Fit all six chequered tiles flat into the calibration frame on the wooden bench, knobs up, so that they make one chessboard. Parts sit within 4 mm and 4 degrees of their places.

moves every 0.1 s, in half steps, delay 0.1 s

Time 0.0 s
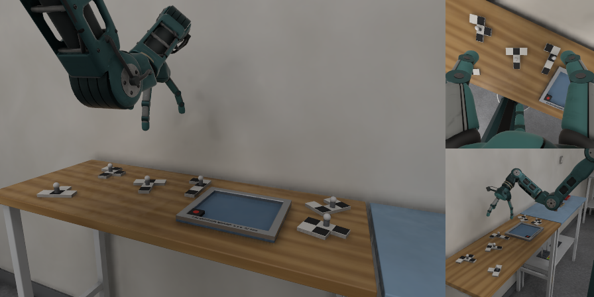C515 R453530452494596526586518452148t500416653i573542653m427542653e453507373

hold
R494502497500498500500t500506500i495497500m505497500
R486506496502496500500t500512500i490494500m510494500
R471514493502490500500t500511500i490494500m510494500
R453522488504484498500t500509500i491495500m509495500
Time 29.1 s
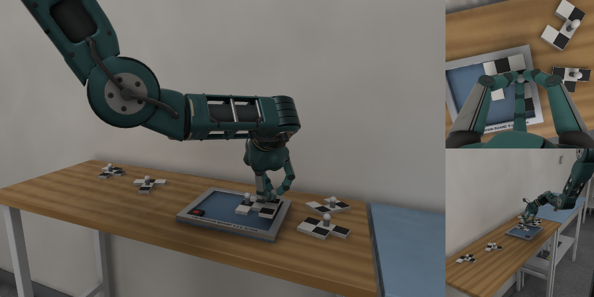C515 R531571414524590535546521414010t500488652i513507653m489506652e465510354

hold
hold
R498502500500502500500
R498504500502504500500
R498508502
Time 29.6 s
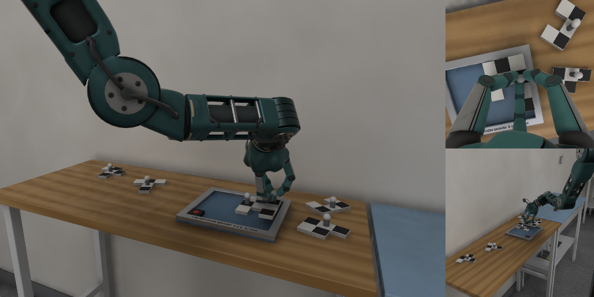C515 R531572414525590535545521413010t500488652i513507653m489506652e465510354

R500510500
R500510500
R500512500
R500510500
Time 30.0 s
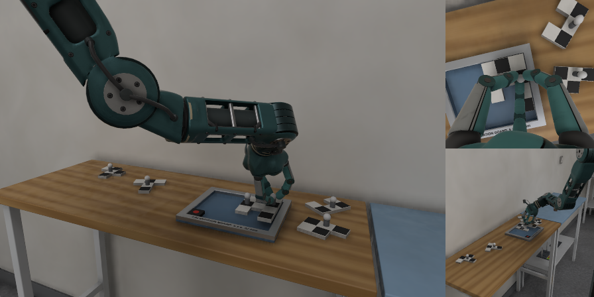C515 R531574414525590535544522413010t500488652i513507653m489506652e465510354

R500508500
R500506500
hold
hold
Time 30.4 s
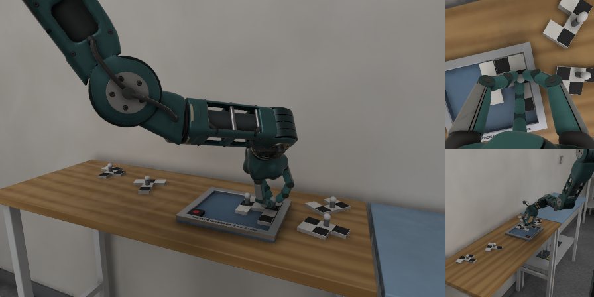C515 R531576415525590535544522413010t500488652i513507653m489506652e465510354

Rt500509496i488492493m511495494
Rt500503499i496497498m504498498
Rt500499500i501500500m499500500
Rt500499500i501501500m499501500
R500502500t500498500i501501500m498501500
Rt500498500i502501500m498501500
Rt500493500i505503500m495503500
Rt500491499i507504499m494504500
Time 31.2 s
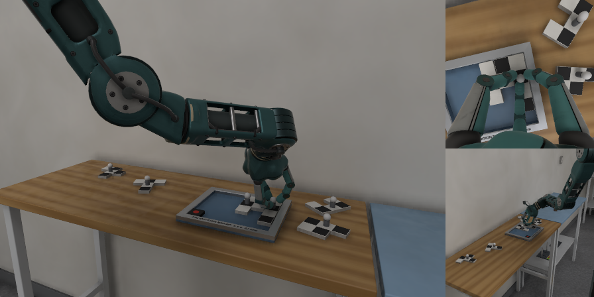C515 R531576414525590535544522413015t500485653i515509653m487508652e465510354

Rt500493499i504502499
hold
R500496500
R496486498
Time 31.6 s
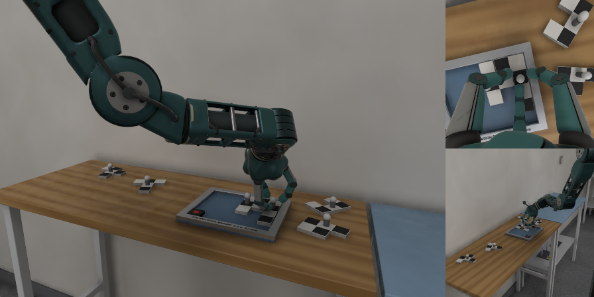C515 R531576415525590535544522413029t500477652i520512652m481511652e465510354

R489476495500498500500
R470462499498492498500
R451452508497486494500
R427452526495476491500
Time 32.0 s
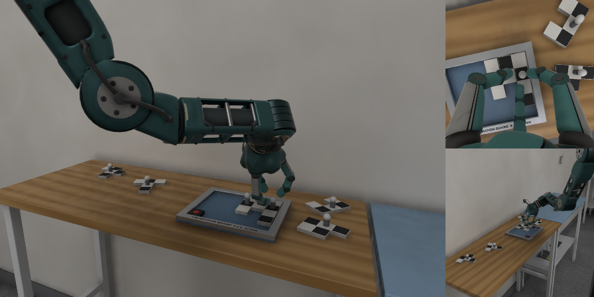C515 R528571414525590535546521414029t500477652i520512652m481511652e462512353

R411458540491470489500
R406466547491466489500
R405474551491464489500
R405478555491464489500
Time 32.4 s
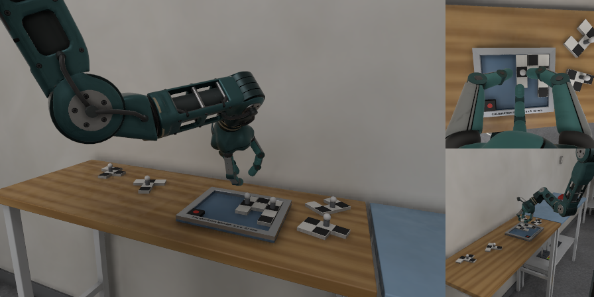C515 R510561422525590536565512425029t500477652i520512652m481511652e451516353

R403480555491464489500
R403482555493464487500
R403482555493464487500
R403482555491464489500
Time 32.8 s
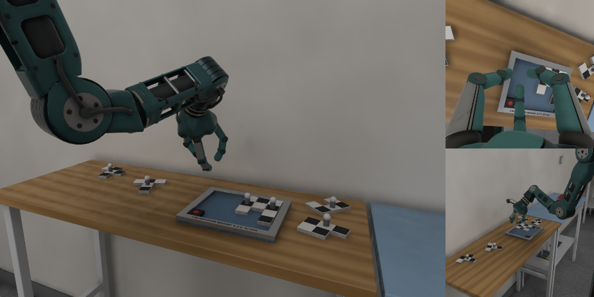C515 R489557434524590536583501444029t500477652i520512652m481511652e445517357

R405484557491464489500
R405486557493464489500
R405486555493464489500
R403486555493464487500
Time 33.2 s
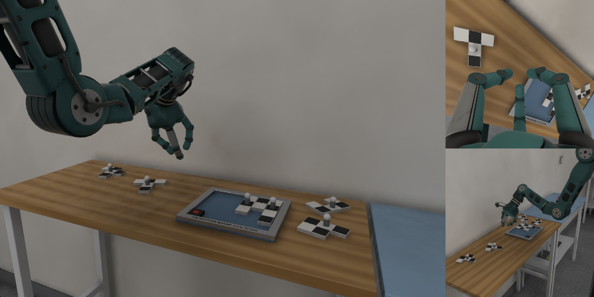C515 R468554446522590537594490468029t500477652i520512652m481511652e441516364

R403486555493464487500
R403488555491464489500
R403490555491464489500
R405490555493464487500
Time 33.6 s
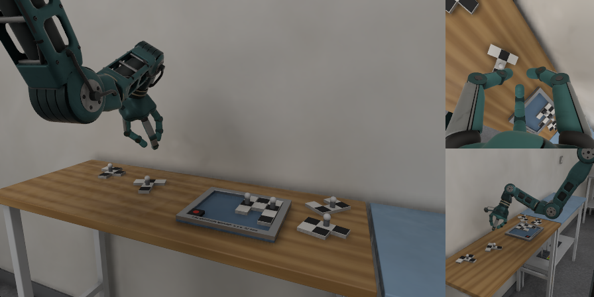C515 R447551458521590537598479496029t500477652i520512652m481511652e436512375

R405490555493464487500
R403492555493464489500
R405492553493464489500
R416492549493468489500
